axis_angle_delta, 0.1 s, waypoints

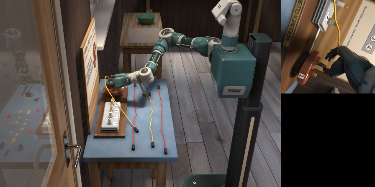R 637 -200 108, 63 -71 -33, 75 66 0, 28, tips 15 25 124, 23 69 126, 6 68 125, -10 40 66, -21 39 59. Base. Camera 488 1500 1001, -1 -87 -49, -100 1 0

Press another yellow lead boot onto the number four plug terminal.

position: -2.4 1.7 0.4; rotation: -0.37 -0.93 0.01 0.3; thumb: 0.0 0.0 0.0; index: 0.0 0.0 0.0; middle: 0.0 0.0 0.0; ring: 0.0 0.0 0.0; little: 0.0 0.0 -0.1
base: 0.0 0.0 0.0
